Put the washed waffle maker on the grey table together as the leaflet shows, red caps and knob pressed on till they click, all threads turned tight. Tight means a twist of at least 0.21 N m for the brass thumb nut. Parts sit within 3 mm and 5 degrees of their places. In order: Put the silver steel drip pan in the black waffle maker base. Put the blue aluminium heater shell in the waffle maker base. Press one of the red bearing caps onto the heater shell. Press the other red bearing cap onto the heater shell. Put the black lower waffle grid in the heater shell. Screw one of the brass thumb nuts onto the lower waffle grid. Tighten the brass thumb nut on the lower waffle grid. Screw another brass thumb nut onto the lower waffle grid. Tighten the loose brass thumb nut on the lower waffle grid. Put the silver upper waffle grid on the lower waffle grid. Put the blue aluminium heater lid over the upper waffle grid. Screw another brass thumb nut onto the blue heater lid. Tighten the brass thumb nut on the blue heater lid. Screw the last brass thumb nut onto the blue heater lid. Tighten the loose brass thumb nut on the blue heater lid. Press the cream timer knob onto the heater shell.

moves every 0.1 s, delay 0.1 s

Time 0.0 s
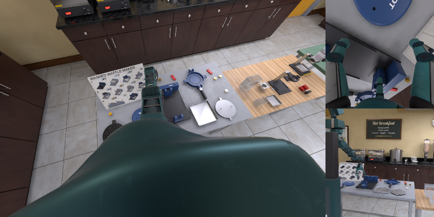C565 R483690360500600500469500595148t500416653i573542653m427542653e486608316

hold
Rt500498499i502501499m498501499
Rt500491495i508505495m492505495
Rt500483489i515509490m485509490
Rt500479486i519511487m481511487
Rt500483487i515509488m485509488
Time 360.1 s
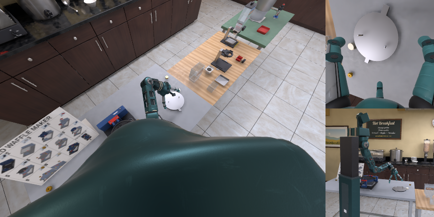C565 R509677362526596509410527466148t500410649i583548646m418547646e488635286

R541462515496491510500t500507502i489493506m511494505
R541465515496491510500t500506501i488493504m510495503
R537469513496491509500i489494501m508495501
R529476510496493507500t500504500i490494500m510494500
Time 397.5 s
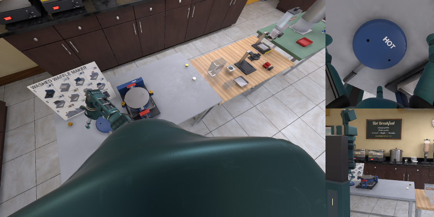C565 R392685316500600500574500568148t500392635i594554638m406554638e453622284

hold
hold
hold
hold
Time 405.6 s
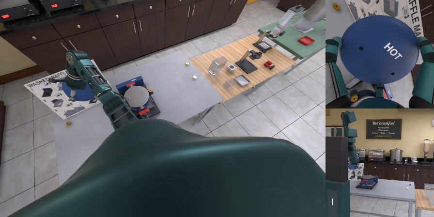C565 R376633349454582535530477593148t500406646i581546647m419547646e449607300

R508493521521484493500t500539508i458469508m542470508
R509493521520484492500i458469508m542470508
R511495519519484490500i458469508m542470508
R513496518519485489500i458469508m542470508
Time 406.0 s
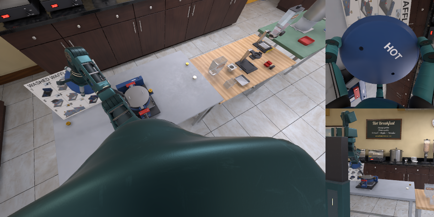C565 R379630359450573547505448585148t500406646i581546647m419547646e449605301

R514496517518485488500i458469508m541470508
R515495516517484487500i458469508m541470508
R516495515517484485500i459469508m541470508
R517496514516485484500i459469508m541470508
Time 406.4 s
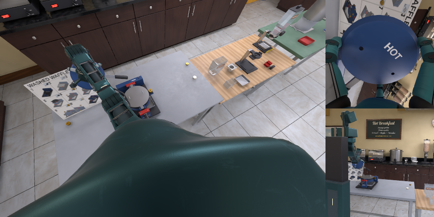C565 R384629367449567554476429566148t500406646i581546647m419547646e449604302

R518496513514485484500i459469508m540470508
R519496512513485483500i459469508m540470508
R520496511512485482500i459469508m540470508
R521496510512485481500i459469508m540470508
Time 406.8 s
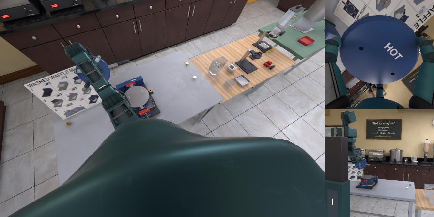C565 R392628374452567557446426541148t500406646i581547647m419547647e449604302

R523496509511485480500i459469508m540470508
R524496507509485479500i459469508m540470508
R525496506508486478500i459469508m540470508
R526495505507486478500i459469508m539470508
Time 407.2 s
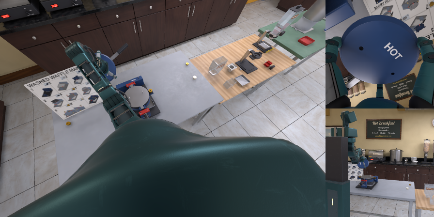C565 R401627378458571557420441514148t500406646i581547647m419547647e450605302

R526495504505486478500i460469508m539470508
R527495503504486477500t500540508i460469508m539470508
R528495500503487477500i460469508m539470508
R529495498502487477500i460469508m539470508
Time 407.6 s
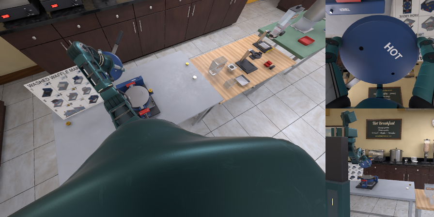C565 R413626381470578555405470491148t500406646i581547647m419547647e450606302

R531496496499486477500i460468508m539470508
R532499492497486477500t500540509i460468509m539470509
R533503487494486479500i460468509m539470509
R534508482491485481500i460469509m538471509
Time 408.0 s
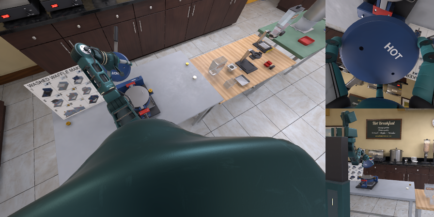C565 R426626379487586550405503470148t500406646i581547647m419547647e453609300

R534515477487484484500i461469509m537471509
R533521472484484487500t500539509i462469509m537471509
R530527469482484491500i462470509m536472509
R526531467482485495500i463470509m536472509
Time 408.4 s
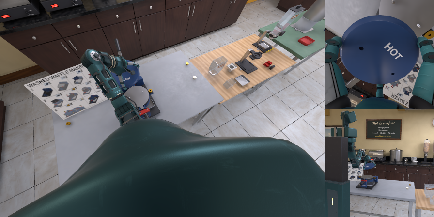C565 R440633370499595532417517447148t500406646i581547647m419547647e459617297

R521532467482490497500i463470509m536472509
R516530468483495499500i462469509m536472509
R510526476487498500500i462469509m536471509
R504519486493500500500i462469509m536471509
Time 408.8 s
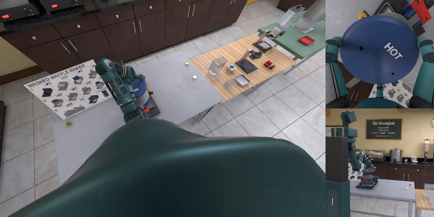C565 R450647356501600506428505431148t500406647i581547647m419547646e466625293

R501509494i462469509m536471509
R500502498i462469509m536471509
Ri462469509m536471509
Ri462469509m536471509
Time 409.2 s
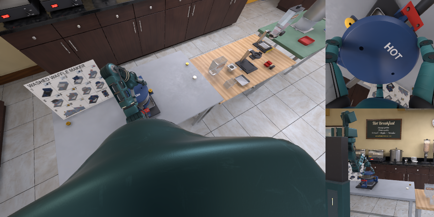C565 R451653352502600500428501431148t500406647i581547647m419547646e468627291

Ri462469509m536471509
Ri463469509m536471509
Ri463469509m536471509
Ri463469509m535471509
Ri463469509m535471509
Rt500540509i463469509m535471509
Ri463469509m535471509
R501502499i463469509m535471509
R501506499501501500500i463469509m535471509
R501507500t500540508i463469508m535471508
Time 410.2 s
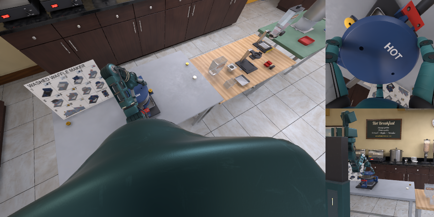C565 R451654352502600500428501431148t500406647i581547647m419547646e468627291

R500504500i463469508m535471508
R500504499i463468509m535471509
R500504499t500542508i461467508m537470509
Rt500544508i459467508m539469509
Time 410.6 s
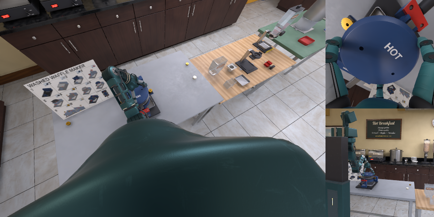C565 R451657352502600500427501431148t500406647i581547646m419547646e469628289

Rt500543508i459467508m539469509
Ri460467508m539469509
Ri460467508m538469509
R500499500i460467508m538469509
R500503500i460467508m538469509
R500508499t500542508i461467508m537470509
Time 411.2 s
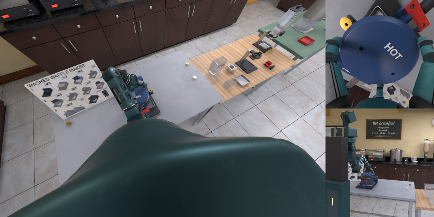C565 R451658352502600500427501431148t500406647i581547646m419547646e469628289

R501510499i461467508m537470509
R501508499i461467508m537470509
R500506500i461467508m537470509
R500505500i461467508m537470509
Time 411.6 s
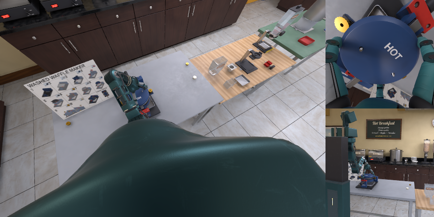C565 R451663352502600500427501431148t500406647i581547646m419547646e470630288

Ri461467508m537470509
Ri461467508m537470509
R500499499i461467508m537470509
Ri461467508m537470509
Ri462467508m537470509
Ri462467508m537470509
Ri462467508m536470509
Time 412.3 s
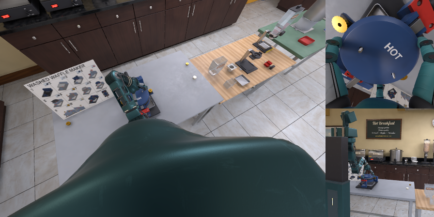C565 R451664352501600501427501432148t500406647i581547646m419547646e470630287

Ri462467508m536470509
Ri462467508m536470509
Ri462467508m536470509
Rt500543508i462467508m536469509
R500495500i462467508m536469509e500496500
R500488500i462467508m536469509e500489500
R500479500i462467508m536470509e500482500
R500472500i462467508m536470509e499478501
R500471499i462467508m536470509e499478501
